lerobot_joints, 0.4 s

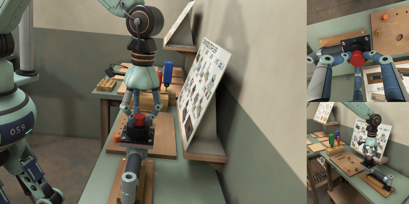R joints 2 30 87 0 56 -67, 538 -21 187, 0 0 -100, 42 91 0, 30, tips 0 -24 145, 20 11 146, -20 12 146. Torso joints 279. Base. Camera 747 -571 466, -28 89 -37, 94 33 8
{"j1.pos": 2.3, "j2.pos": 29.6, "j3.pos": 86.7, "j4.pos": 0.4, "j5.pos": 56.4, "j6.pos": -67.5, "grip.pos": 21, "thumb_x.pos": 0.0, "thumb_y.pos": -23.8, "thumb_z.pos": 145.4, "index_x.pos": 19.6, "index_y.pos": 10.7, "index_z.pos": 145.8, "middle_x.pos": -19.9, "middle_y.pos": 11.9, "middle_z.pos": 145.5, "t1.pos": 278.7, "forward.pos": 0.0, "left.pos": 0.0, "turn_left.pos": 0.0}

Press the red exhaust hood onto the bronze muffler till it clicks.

{"j1.pos": 2.2, "j2.pos": 30.6, "j3.pos": 86.9, "j4.pos": 0.4, "j5.pos": 55.3, "j6.pos": -67.4, "grip.pos": 11, "thumb_x.pos": 0.0, "thumb_y.pos": -4.1, "thumb_z.pos": 136.2, "index_x.pos": -5.7, "index_y.pos": -3.2, "index_z.pos": 130.7, "middle_x.pos": 4.7, "middle_y.pos": -3.0, "middle_z.pos": 130.9, "t1.pos": 278.2, "forward.pos": -0.1, "left.pos": 0.0, "turn_left.pos": 0.0}
